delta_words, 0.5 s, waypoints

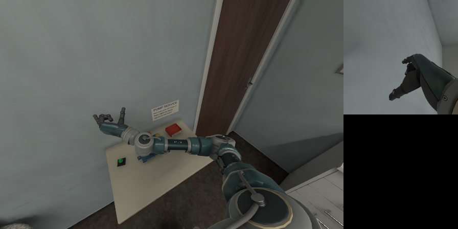R -277 329 389, -38 -30 88, -92 2 -39, 72, tips 15 -12 123, 15 105 124, 6 44 74, -10 40 66, -22 39 60. Base. Camera 1621, 0 65 76, 100 0 0

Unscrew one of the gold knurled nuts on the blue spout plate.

R left 32 down 66 away 13 tipnear 53 cw 7 tipleft 26 close 1t500500500i500500500m500499501r500500501l500500500 B500500500
